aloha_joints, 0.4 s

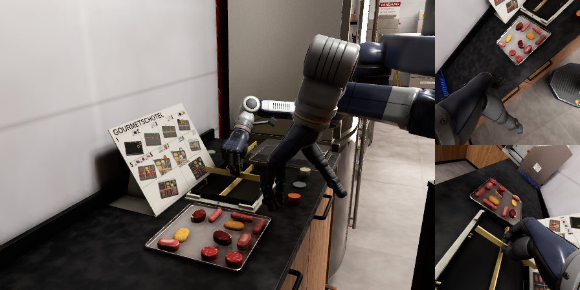R joints 85 61 -82 90 96 -73 -59, 441 -334 79, 4 7 -100, 55 83 9, 0, tips 15 40 124, 24 53 125, 7 53 126, -10 40 58, -20 38 54. L joints -44 96 67 110 -88 -112 -99, 381 232 262, -30 22 -93, -76 53 37, 96, tips 15 12 123, 21 -106 124, 4 -106 125, -13 -107 122, -28 -104 102. Torso joints 669. Base. Camera 567 792 549, -5 -95 -31, -100 6 -3
[-0.775, 1.668, 1.162, 1.925, -1.537, -1.962, -1.725, 1.00, 0.015, 0.012, 0.123, 0.021, -0.106, 0.124, 0.004, -0.106, 0.125, -0.013, -0.107, 0.122, -0.028, -0.104, 0.102, 1.488, 1.066, -1.433, 1.568, 1.675, -1.279, -1.023, 0.00, 0.015, 0.040, 0.124, 0.024, 0.053, 0.125, 0.007, 0.053, 0.126, -0.010, 0.040, 0.058, -0.020, 0.038, 0.054, 0.669, 0.000, 0.000, 0.000]

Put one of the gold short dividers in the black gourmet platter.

[-0.775, 1.669, 1.162, 1.925, -1.537, -1.962, -1.725, 1.00, 0.015, 0.012, 0.123, 0.021, -0.106, 0.124, 0.004, -0.106, 0.125, -0.013, -0.107, 0.122, -0.028, -0.104, 0.102, 1.460, 1.036, -1.444, 1.512, 1.684, -1.300, -1.121, 0.00, 0.017, 0.058, 0.117, 0.022, 0.046, 0.122, 0.005, 0.043, 0.121, -0.010, 0.041, 0.057, -0.020, 0.039, 0.054, 0.669, 0.000, 0.000, 0.000]
